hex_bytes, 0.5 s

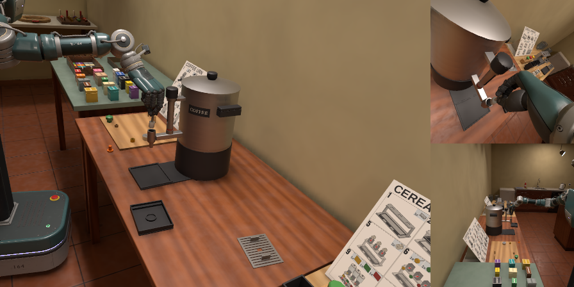R -158 403 987, 1 100 0, 91 0 -42, 0, tips 15 43 124, 24 56 126, 6 51 125, -10 42 60, -22 40 54. Base. Camera 656, 5 45 89, 99 -12 0

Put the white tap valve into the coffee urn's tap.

8057BB86B7318B5800FEF800800800800800800800800800800800800800800800800800800
